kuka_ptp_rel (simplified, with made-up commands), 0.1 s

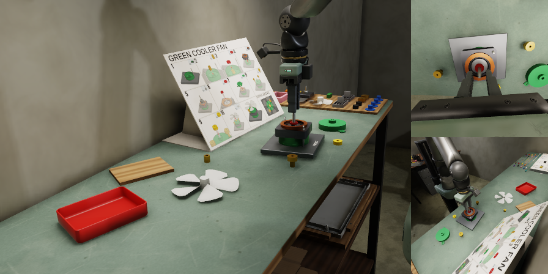R joints 26 18 8 114 -3 49 -24, 461 -149 116, 0 0 -100, 12 -99 0, 24. Torso joints 508. Base. Camera 79 846 404, 53 -78 -33, -84 -54 -7

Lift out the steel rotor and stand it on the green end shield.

PTP_REL {A1 -0.07, A2 0.53, A3 -0.06, A4 0.26, A5 -0.11, A6 -0.78, A7 0.09}
